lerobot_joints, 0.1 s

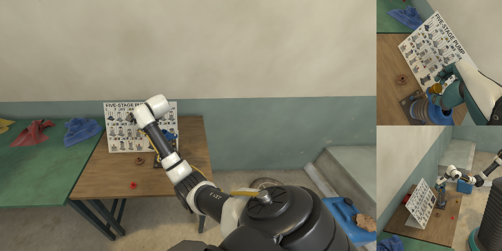R joints 35 8 91 2 -88 8, 591 -298 243, 1 0 -100, 98 -17 1, 31, tips 15 24 124, 24 70 126, 6 70 125, -10 40 63, -22 40 55. Torso joints 444. Base. Head -42 41. Camera 55 -60 756, 57 -50 -65, -67 -75 0
{"j1.pos": 34.5, "j2.pos": 7.8, "j3.pos": 90.6, "j4.pos": 1.7, "j5.pos": -87.7, "j6.pos": 8.2, "grip.pos": 32, "thumb_x.pos": 15.1, "thumb_y.pos": 24.0, "thumb_z.pos": 124.2, "index_x.pos": 23.7, "index_y.pos": 69.8, "index_z.pos": 125.6, "middle_x.pos": 6.2, "middle_y.pos": 70.2, "middle_z.pos": 125.0, "ring_x.pos": -10.0, "ring_y.pos": 40.3, "ring_z.pos": 62.7, "little_x.pos": -22.0, "little_y.pos": 39.9, "little_z.pos": 55.5, "t1.pos": 444.2, "forward.pos": 0.0, "left.pos": 0.0, "turn_left.pos": 0.0, "pan.pos": -41.7, "tilt.pos": 40.6}

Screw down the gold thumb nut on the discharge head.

{"j1.pos": 36.5, "j2.pos": 16.3, "j3.pos": 88.7, "j4.pos": 28.4, "j5.pos": -89.3, "j6.pos": -16.7, "grip.pos": 33, "thumb_x.pos": 15.1, "thumb_y.pos": 23.2, "thumb_z.pos": 124.2, "index_x.pos": 23.6, "index_y.pos": 69.9, "index_z.pos": 125.5, "middle_x.pos": 6.3, "middle_y.pos": 70.3, "middle_z.pos": 125.0, "ring_x.pos": -10.0, "ring_y.pos": 40.3, "ring_z.pos": 64.7, "little_x.pos": -21.7, "little_y.pos": 39.5, "little_z.pos": 56.2, "t1.pos": 444.2, "forward.pos": -0.1, "left.pos": -0.2, "turn_left.pos": 0.0, "pan.pos": -41.6, "tilt.pos": 40.6}
